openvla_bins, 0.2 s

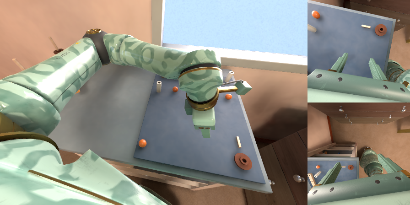R 455 117 131, 0 62 79, 5 79 -61, 110. L 164 66 383, 37 59 72, -20 80 -56, 64. Base. Head 30 52. Camera 433, 0 -62 -79

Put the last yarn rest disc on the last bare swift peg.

128 128 128 128 128 128 255 158 149 119 126 139 148 149 128 128 128 128 128
